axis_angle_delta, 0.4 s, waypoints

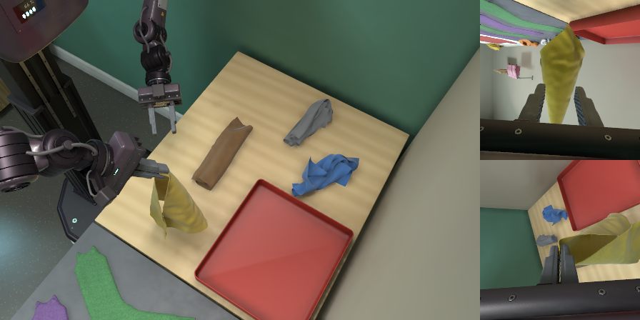R 493 -128 1209, 48 55 -68, -21 -69 -70, 2. L 337 45 1003, 64 -73 -24, 75 66 0, 39. Base. Camera 817 -381 1957, -24 42 -88, 85 53 2

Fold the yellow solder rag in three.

right position: 0.4 0.5 0.1; rotation: -0.59 -0.53 0.61 16.8; gripper: 0.2
left position: 0.0 0.0 0.0
base: 0.0 0.0 0.0
